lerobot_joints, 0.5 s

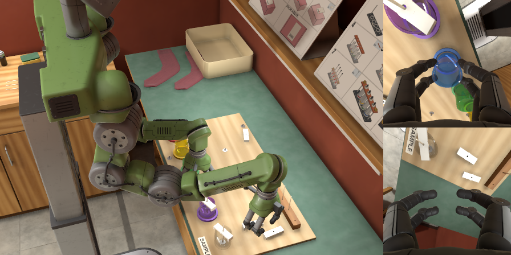R joints 22 -16 71 59 116 152 68, 459 -349 163, 0 0 -100, 89 45 0, 33, tips 18 -25 131, 18 24 130, -18 24 130, -18 -24 130. L joints -40 -21 48 80 128 137 138, 351 -31 67, 0 0 -100, -86 50 0, 38, tips 19 27 146, 18 -27 146, -18 -27 146, -18 28 146. Torso joints 825. Base. Camera 13 -1109 1301, 21 73 -65, 96 -30 -2
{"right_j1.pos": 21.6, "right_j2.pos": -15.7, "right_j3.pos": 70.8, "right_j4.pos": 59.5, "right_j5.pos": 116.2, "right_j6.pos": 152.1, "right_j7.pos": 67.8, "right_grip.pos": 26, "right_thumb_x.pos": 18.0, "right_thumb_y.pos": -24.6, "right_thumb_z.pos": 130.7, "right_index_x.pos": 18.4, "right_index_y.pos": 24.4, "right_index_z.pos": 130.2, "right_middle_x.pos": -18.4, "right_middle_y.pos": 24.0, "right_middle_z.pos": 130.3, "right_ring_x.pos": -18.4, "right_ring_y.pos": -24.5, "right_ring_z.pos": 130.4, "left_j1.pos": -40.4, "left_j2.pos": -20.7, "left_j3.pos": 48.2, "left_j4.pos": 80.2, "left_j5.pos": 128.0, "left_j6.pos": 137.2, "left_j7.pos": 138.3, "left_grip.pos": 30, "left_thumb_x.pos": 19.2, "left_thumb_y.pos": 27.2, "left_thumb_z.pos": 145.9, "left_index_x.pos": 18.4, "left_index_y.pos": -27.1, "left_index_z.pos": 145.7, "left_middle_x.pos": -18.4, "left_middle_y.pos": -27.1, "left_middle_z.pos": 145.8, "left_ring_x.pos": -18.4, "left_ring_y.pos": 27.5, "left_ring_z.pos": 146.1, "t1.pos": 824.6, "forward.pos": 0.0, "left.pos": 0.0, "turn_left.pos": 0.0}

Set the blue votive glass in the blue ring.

{"right_j1.pos": 21.6, "right_j2.pos": -15.7, "right_j3.pos": 70.6, "right_j4.pos": 59.5, "right_j5.pos": 116.2, "right_j6.pos": 152.0, "right_j7.pos": 67.9, "right_grip.pos": 26, "right_thumb_x.pos": 18.0, "right_thumb_y.pos": -24.5, "right_thumb_z.pos": 130.7, "right_index_x.pos": 18.4, "right_index_y.pos": 23.7, "right_index_z.pos": 130.0, "right_middle_x.pos": -18.4, "right_middle_y.pos": 24.0, "right_middle_z.pos": 130.2, "right_ring_x.pos": -18.4, "right_ring_y.pos": -24.6, "right_ring_z.pos": 130.3, "left_j1.pos": -40.4, "left_j2.pos": -20.0, "left_j3.pos": 46.5, "left_j4.pos": 80.1, "left_j5.pos": 129.2, "left_j6.pos": 135.4, "left_j7.pos": 139.6, "left_grip.pos": 35, "left_thumb_x.pos": 19.2, "left_thumb_y.pos": 30.5, "left_thumb_z.pos": 146.0, "left_index_x.pos": 18.4, "left_index_y.pos": -30.3, "left_index_z.pos": 146.0, "left_middle_x.pos": -18.4, "left_middle_y.pos": -30.4, "left_middle_z.pos": 146.1, "left_ring_x.pos": -18.4, "left_ring_y.pos": 30.9, "left_ring_z.pos": 146.4, "t1.pos": 825.1, "forward.pos": 0.0, "left.pos": -0.1, "turn_left.pos": 0.0}
